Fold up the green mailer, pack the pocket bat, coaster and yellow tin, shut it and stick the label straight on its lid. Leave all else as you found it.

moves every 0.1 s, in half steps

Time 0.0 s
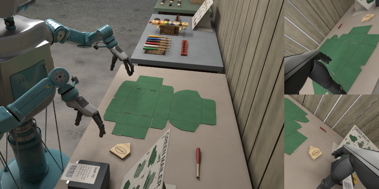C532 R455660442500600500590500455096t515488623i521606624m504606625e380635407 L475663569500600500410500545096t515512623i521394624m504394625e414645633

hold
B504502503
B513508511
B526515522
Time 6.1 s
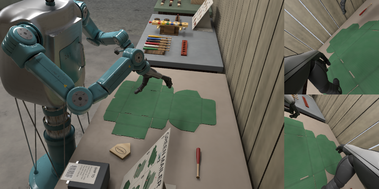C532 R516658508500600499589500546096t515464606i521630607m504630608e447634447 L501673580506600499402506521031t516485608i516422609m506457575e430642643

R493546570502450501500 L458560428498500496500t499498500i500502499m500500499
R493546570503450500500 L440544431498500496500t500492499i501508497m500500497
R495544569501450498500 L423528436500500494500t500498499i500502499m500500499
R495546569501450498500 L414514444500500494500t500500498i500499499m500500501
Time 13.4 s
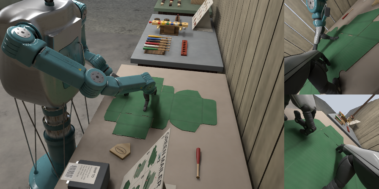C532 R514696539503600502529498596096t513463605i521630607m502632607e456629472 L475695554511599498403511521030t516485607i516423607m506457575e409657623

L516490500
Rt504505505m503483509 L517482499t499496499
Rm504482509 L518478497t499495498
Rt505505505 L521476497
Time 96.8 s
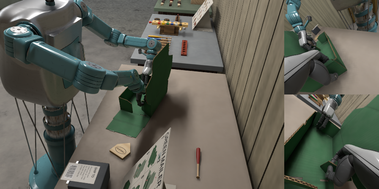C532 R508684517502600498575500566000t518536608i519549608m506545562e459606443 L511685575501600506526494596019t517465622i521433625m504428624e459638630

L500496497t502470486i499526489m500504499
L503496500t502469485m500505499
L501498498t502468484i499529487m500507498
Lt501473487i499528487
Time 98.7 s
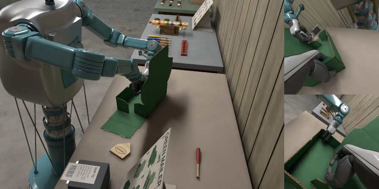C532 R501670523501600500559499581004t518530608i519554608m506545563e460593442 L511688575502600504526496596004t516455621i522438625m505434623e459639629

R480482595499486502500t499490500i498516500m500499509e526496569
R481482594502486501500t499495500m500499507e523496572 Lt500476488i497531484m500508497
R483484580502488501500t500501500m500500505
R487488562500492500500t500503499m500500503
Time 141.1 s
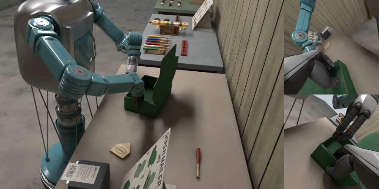C532 R499682513500600500531500595020t516536622i521573624m505570628e446611443 L492663537505600505504495600039t515480624i522426626m504426625e478644618

R500422497t499473503i500522502m500516497 L534498596497452503500i499499500
R498406496500502500500t499475502i500521501m500515498 L534500596497452503500
R492416475500510500500t500479501i500518500m500515500 L534500596497452503500e462508580
R484446445500524500500t500480500i500512499m500516500 L534500596497452500500
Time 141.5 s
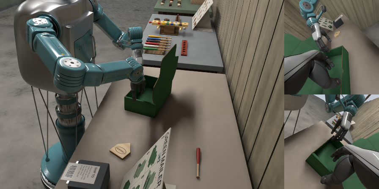C532 R499664509501600500536500593074t515506625i521599626m505590626e444601438 L499663557501600503469497595040t515481624i521425626m504426625e472646637

R477476421500534500500t500486500i500509499m500512500 L532500595497452500500
R474492413502536501500i500505499 L532500595499452502500
R474500413502536501500t500497500 L532500592497454503500
R474502413499538502500i500499501 L528500581497460503500
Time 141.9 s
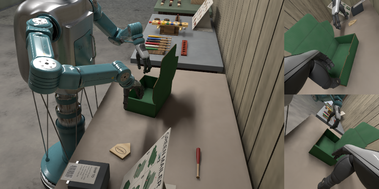C532 R493662491500600501559499581092t515495625i521605624m504599626e427598429 L505662577499600501439499579040t515481624i521425626m504426625e463644652

R474502413499538502500i500497501 L521500556499472502500
R474500413500538500500i500497501 L509500526500486500500
R475502411500536500500i500496501
R475502411500536500500 L500500500501500498500
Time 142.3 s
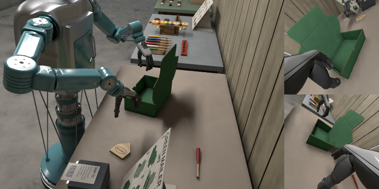C532 R488662473501600501579499562090t515494625i521601626m504599626e410595425 L507662582499600500432499573040t515481624i521425626m504426625e460643657

R474502413499538502500i500497500
R475500414499538502500
R474500413500536500500
R474500413500536500500
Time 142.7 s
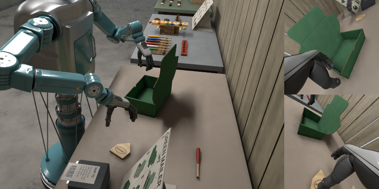C532 R482662455500600501592499538089t515494625i521599626m504599626e396592424 L507662582499600501432499573040t515481624i521425626m504426625e460643657

R474500413500538500500
R474502413499538502500
R474502413500538500500
R474500413498536499500e462496508 Le500502500
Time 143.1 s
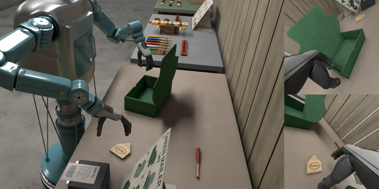C532 R476662436500600501599499512089t515494625i521599625m504599625e386589425 L507662582499600501432499573040t515481624i521425626m504426625e460643657

R475500411498536499500
R477500413500538500500
R474500413499538502500
R474500413499538502500
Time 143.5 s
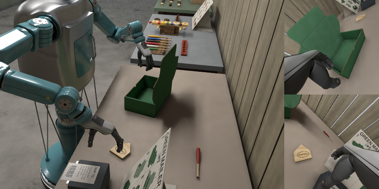C532 R471662418500600500599500485089t515494625i521599625m504599625e380588427 L507662582499600501432499574040t515481624i521425626m504426625e460643657

R474500413500538500500
R474500413500536500500
R474500413499536502500
R474500413499538502500
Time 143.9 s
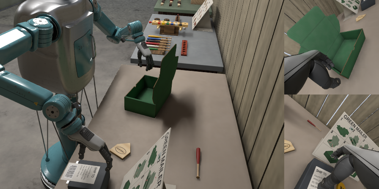C532 R465662400500600500591500459089t515494625i521599625m504599625e378587427 L507662582499600501432499574040t515481624i521425626m504426625e460643657

R477500413498538499500
R475500411498538499500
R475506411500536500500
R474514410499536502500
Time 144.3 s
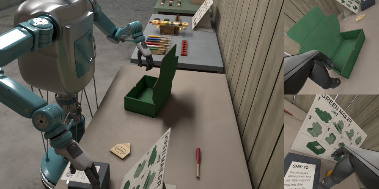C532 R460663381500600501577500436089t515494625i521599625m504599625e380588427 L507662582499600501432499574040t515481624i521425626m504426625e460643657

R477532413499534502500
R480554418497532500500
R485564430498524499500
R490560447500518500500
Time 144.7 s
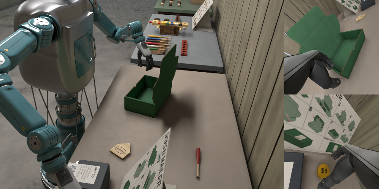C532 R456673365501600500562500421089t515495625i521599625m504599625e389591425 L507662582499600501432499573040t515481624i521425626m504426625e460643657

R494546464499512502500
R497528479497506500500
R498514490
R498506496
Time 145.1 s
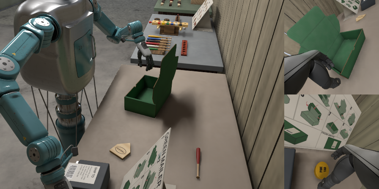C532 R455679361500600500559499419089t515495625i521599625m504599625e395595424 L507662582499600501432499574040t515481624i521425626m504426625e460643657

hold
hold
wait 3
R499500502
hold
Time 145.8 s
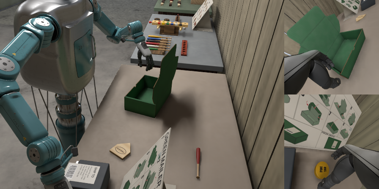C532 R455679361500600499559499419089t515495625i521599625m504599625e395595424 L507662582499600501432499573040t515481624i521425626m504426625e460643657

hold
hold
R500528500t500504500i500495500m500495500
R500554500
R500562500e538528501 L498500499
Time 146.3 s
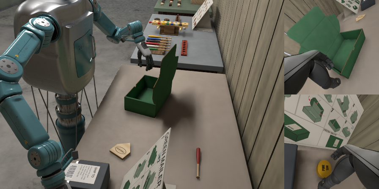C532 R455684361500600500559499419083t515498625i521595626m504595625e398597424 L507662582499600501432499573040t515481624i521425626m504426625e460643657

R498552499t500503500i500496500m500495500e537522502
R500528497t500503500i500496500m500495500e522516502
R500510500t500503500i500496500m500495500e508508499
Rt500503500i500496500m500495500
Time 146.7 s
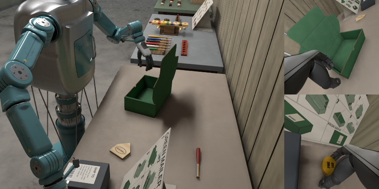C532 R455691361500600499559499419075t515501625i521590625m505591625e403600425 L507662582499600501432499573040t515481624i521425626m504426625e460643657

R500502500t500503500i500496500
Ri500496500m500495500
Rt500503500i500496500m500495500
Ri500496500m500495500
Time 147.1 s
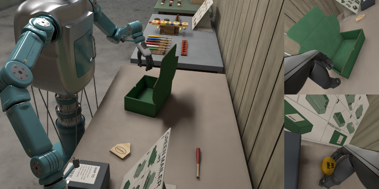C532 R455691361500600499559499419068t515503625i521586625m505586625e403600425 L507662582499600501432499574040t515481624i521425626m504426625e460643657

Rt500503500i501496500m500495500
Rt500503500i501495500m500495500
Rt500503500i500495500m500495500
Rt500503500i500495500m500495500
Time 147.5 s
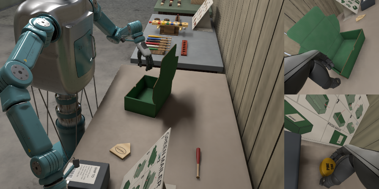C532 R455691361500600499559499419061t515505625i521581625m505581625e403600425 L507662582499600501432499574040t515481624i521425626m504426625e460643657

Rt500504500i500495500m499495500
Ri500495500m499495500
Rt500500499i500498500m500495500
Rt500499500i500500499m500498500
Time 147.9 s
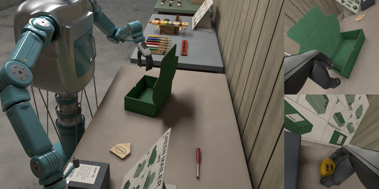C532 R455691361501600499559499419056t515505624i521577626m504576625e403600425 L507662582499600501432499573040t515481624i521425626m504426625e460643657

R499502502t500507500i500496499
Rt500517500i500491499m500497499
Rt501524498i499486498m500494498
Rt502529496i499482496m500491497
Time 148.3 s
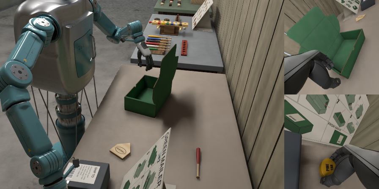C532 R455691361500600499559499419053t515508625i521576625m504575625e403600425 L507662582499600501432499574040t515481624i521425626m504426625e460643657

R501500498t502531496i499481496
R501492498t502532494i499478495m501489497
R500474500t502532494
R500448503m501489498
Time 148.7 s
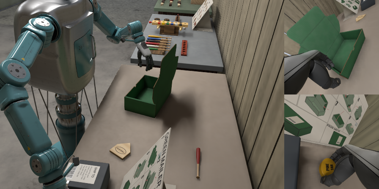C532 R455688361500600499559500419052t515509624i521576625m504575625e401599424 L507662582499600501432499573040t515481624i521425626m504426625e460643657

R501418511500496500500
R501402524500490500500
R502400541500484500500
R505410562501478498500
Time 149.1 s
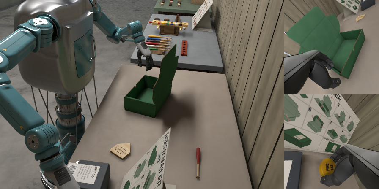C532 R455668368500600499565499424052t515509624i521576625m504575625e388591425 L507662582499600501432499574040t515481624i521425626m504426625e460643657

R510434581503472500500
R514460598502468501500
R519482608500466500500
R520496613500466500500e468498510
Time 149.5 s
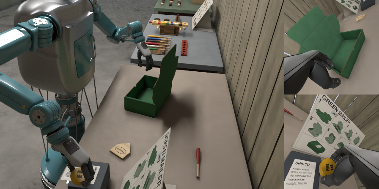C532 R458661388500600499580499441052t515509624i521576625m504575625e376587428 L507662582499600501432499573040t515481624i521425626m504426625e460643657

R521500615503466500500
R523500613503466500500
R521502612502466501500
R521502612502466501500
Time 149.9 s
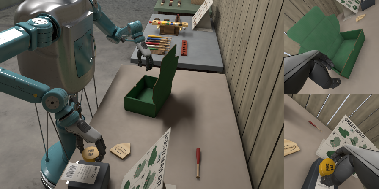C532 R463661411500600499592499462052t515509624i521576625m504575625e373587429 L507662582499600501432499573040t515481624i521425626m504426625e460643657

R521502612503468500500
R520502613503468500500
R521500612502466501500e516510493
R520500610500466500500
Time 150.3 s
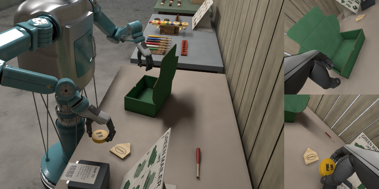C532 R467661435500600499599500485052t515509624i521576625m504575625e375587428 L507662582499600501432499574040t515481624i521425626m504426625e460643657

R522500610501466498500
R521500612503468500500
R521500612502468501500
R520500610500468500500
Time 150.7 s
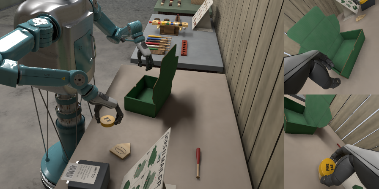C532 R472661458500600500600500509052t515509624i521576625m504575625e384589426 L507662582499600501432499573040t515481624i521425626m504426625e460643657

R520500610500466500500
R520500610500466500500
R521500612502468501500
R522500610503468500500e597518503
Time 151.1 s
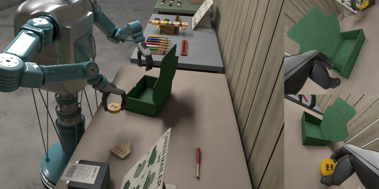C532 R476661481500600500595500532052t515509624i521576625m504575625e400594424 L507662582499600501432499573040t515481624i521425626m504426625e460643657

R522500610501468498500e603518511
R525500607500468500500e611516520
R531500609500472500500e616518530
R539502606500476500500
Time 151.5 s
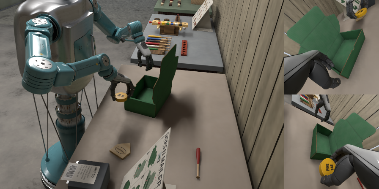C532 R482661504500600500586500552052t515509624i521576625m504575625e423597428 L507662582499600501432499573040t515481624i521425626m504426625e460643657

R544502603500480500500
R550504599502482501500
R556504599501484498500e600512568
R556504599501484498500e592508574
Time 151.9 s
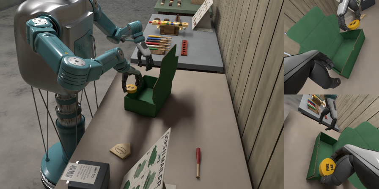C532 R493662525500600500578500562052t515509624i521576625m504575625e446601440 L507662582499600501432499573040t515481624i521425626m504426625e460643657

R557504597501484498500e582506579
R555504596501484498500e573506584
R555506596501486498500e565506588
R550520586501488498500
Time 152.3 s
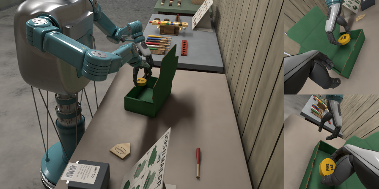C532 R505664545500600500571500570052t515509624i521576625m504575625e463602458 L507662582499600501432499573040t515481624i521425626m504426625e460643657

R535556561500490500500
R517588533500494500500
R507604511 L500500500
R503598500e489556517
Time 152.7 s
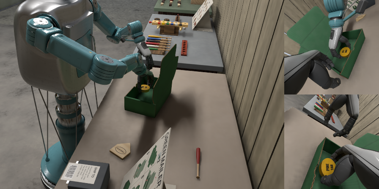C532 R509681552500600500568500573052t515509624i521576625m504575625e466611469 L507662582499600501432499574040t515481624i521425626m504426625e460643657

R500578497e490542512
R500550497e492526509
R498524499
hold
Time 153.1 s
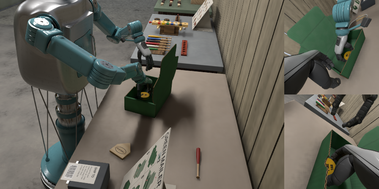C532 R509690552500600500568500573052t515509624i521576625m504575625e465618471 L507662582499600501432499573040t515481624i521425626m504426625e460643657

R500500500
hold
Rt502528496i499481496m500491497
R498502499t500512499i500492499m500496499
R500502500t500499500i500501500m500501500
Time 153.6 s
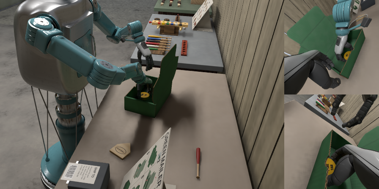C532 R509690552500600500568500573053t515508624i521576625m504575625e464618471 L507662582499600501432499573040t515481624i521425626m504426625e460643657

R500502500t500499500
Rt500499500i500502500m500502500
Rt500499500i500503500m500503500
R500498500t500497500i500505500m500506500
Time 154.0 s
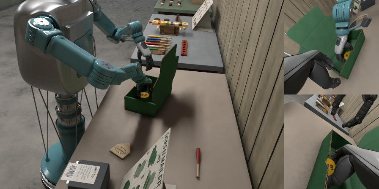C532 R509691552500600500568500573058t515505624i521579625m504577625e464618471 L507662582499600501432499574040t515481624i521425626m504426625e460643657

R500496500t500492500i500514500m500516500
R500494500t500493500i500515500m500517500
R500470500t500497500i500510500m500511500
R500438500t500501500i500503500m500503500
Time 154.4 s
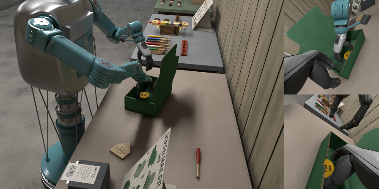C532 R509686552500600500568500573079t515499624i521593625m504593625e465616470 L507662582499600501432499574040t515481624i521425626m504426625e460643657

R500412500
R500400497t500502500e513438482
R490408481500508500500e503444469
R475426458500518500500
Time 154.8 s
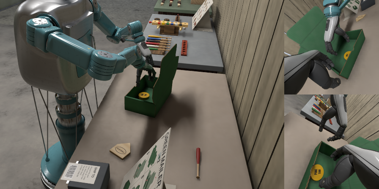C532 R507667549501600500571499570077t515501624i521593625m504593625e466605465 L507662582499600501432499574040t515481624i521425626m504426625e460643657

R462454437500528500500
R455480420500534500500
R450496414500538500500
R448500412499538502500e443504437
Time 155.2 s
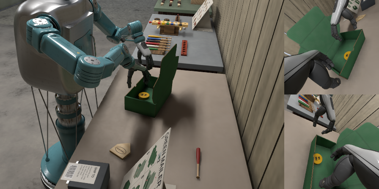C532 R497663532501600500586499550077t515501624i521593625m504593625e457605451 L507662582499600501432499574040t515481624i521425626m504426625e460643657

R450498414499538502500e441498440
R451498412499538502500e435500440
R458500407499538502500e430500444
R468500405500536500500e426494445
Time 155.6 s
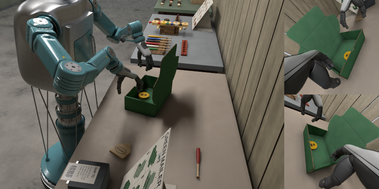C532 R488662513501600500597499525077t515501624i521593625m504593625e443605439 L507662582499600501432499574040t515481624i521425626m504426625e460643657

R483502399500536500500e423486451
R496502395499536502500
R513502394499534502500
R525504396500530500500
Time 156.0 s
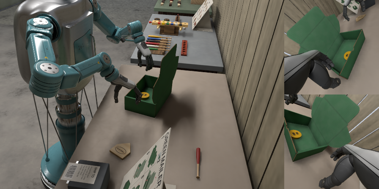C532 R488663492501600500600499500077t515501624i521593625m504593625e427602430 L507662582499600501432499574040t515481624i521425626m504426625e460643657

R536504397500528500500
R541504398500526500500
R545502400500526500500
R545504400499526502500
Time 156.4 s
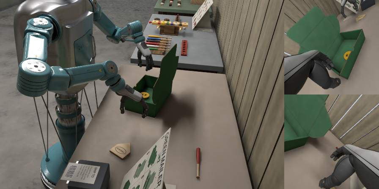C532 R496663470500600500598500481077t515501624i521593625m504593625e419599427 L507662582499600501432499573040t515481624i521425626m504426625e460643657

R544504401498526499500e493488496
R544502401498526499500e497490497
R542502400498526499500e503494500
R542504400500526500500e509498502
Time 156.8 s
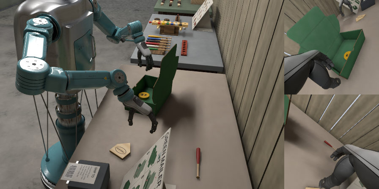C532 R505664449500600500593500463077t515501624i521593625m504593625e418597426 L507662582499600501432499573040t515481624i521425626m504426625e460643657

R538502414500522500500e513498503
R531502432498518499500
R520502454498512499500
R510502472500508500500
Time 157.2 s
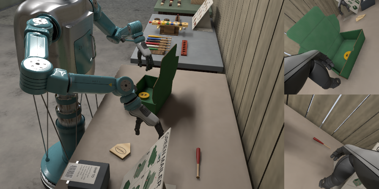C532 R511665436500600500588500452077t515501624i521593625m504593625e421597427 L507662582499600501432499573040t515481624i521425626m504426625e460643657

R505500488
hold
hold
hold
B500498503
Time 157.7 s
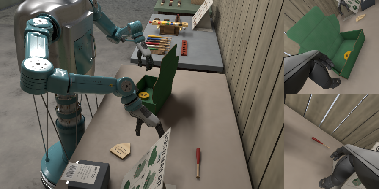C532 R511664435500600500587500451077t515501624i521593625m504593625e421597427 L507662582499600501432499573040t515481624i521425626m504426625e460643657

B499491514
B499481530
B499471546
B499464558
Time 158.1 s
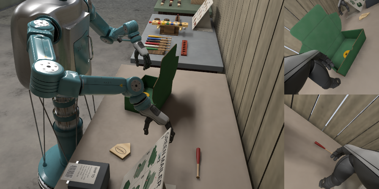C532 R522664439500600500592500461077t515501624i521593625m504593625e431597422 L502662584499600501425499566040t515481624i521425626m504426625e450643655

B499460564
B499460563
B499465556
B499472545
